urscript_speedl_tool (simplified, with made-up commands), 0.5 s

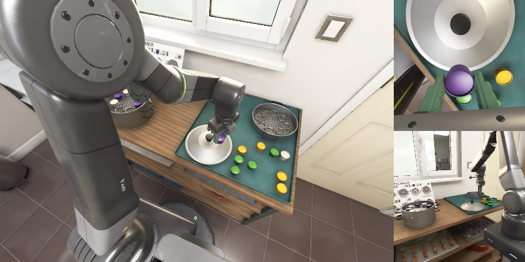R 93 516 347, 0 100 0, 79 0 61, 38. Base. Camera 1446, 0 81 59, 100 0 0

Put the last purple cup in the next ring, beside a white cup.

speedl(in_tool([0.207, -0.112, -0.014, 0.01, -0.01, -0.22]), a=5)
rq_move(179)
set_base([0.000, 0.000, 0.000])
